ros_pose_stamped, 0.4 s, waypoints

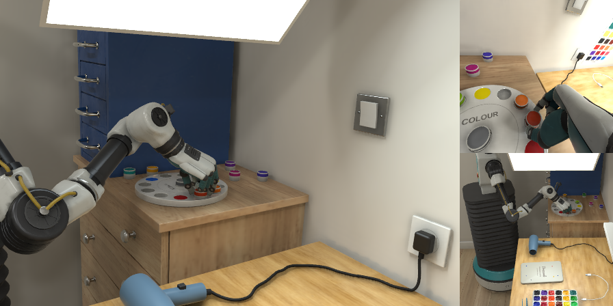R 496 -411 34, 31 21 -93, 55 -83 0, 15, tips 15 26 124, 15 68 125, 6 45 62, -10 42 56, -22 42 51. Base. Camera -275 -1099 377, 77 60 -23, 63 -78 5
pose: {position: {x: 0.4959, y: -0.4111, z: 0.0340}, orientation: {x: -0.939, y: -0.284, z: -0.184, w: 0.056}}
gripper: {position: 0.0152}
thumb: {thumb_x: 0.0151, thumb_y: 0.0265, thumb_z: 0.1238}
index: {index_x: 0.0154, index_y: 0.0679, index_z: 0.1251}
middle: {middle_x: 0.0064, middle_y: 0.0453, middle_z: 0.0624}
ring: {ring_x: -0.0100, ring_y: 0.0423, ring_z: 0.0561}
little: {little_x: -0.0217, little_y: 0.0417, little_z: 0.0507}
base: {forward: 0.0000, left: 0.0000, turn_left: 0.000}

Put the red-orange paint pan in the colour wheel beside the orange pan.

pose: {position: {x: 0.4959, y: -0.4109, z: 0.0343}, orientation: {x: -0.938, y: -0.288, z: -0.184, w: 0.056}}
gripper: {position: 0.0187}
thumb: {thumb_x: 0.0151, thumb_y: 0.0247, thumb_z: 0.1239}
index: {index_x: 0.0153, index_y: 0.0698, index_z: 0.1252}
middle: {middle_x: 0.0064, middle_y: 0.0445, middle_z: 0.0630}
ring: {ring_x: -0.0104, ring_y: 0.0418, ring_z: 0.0567}
little: {little_x: -0.0213, little_y: 0.0417, little_z: 0.0507}
base: {forward: -0.0001, left: 0.0004, turn_left: 0.000}
